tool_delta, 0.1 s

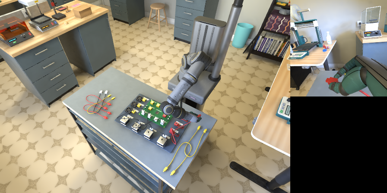R 267 841 607, 61 62 49, 63 1 -78, 4, tips 13 27 105, 13 50 105, 6 37 55. Base. Camera 1758, -4 73 68, 100 5 0

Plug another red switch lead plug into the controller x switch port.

R514487477501485498496t501507498i501494499m500500500 B500500500
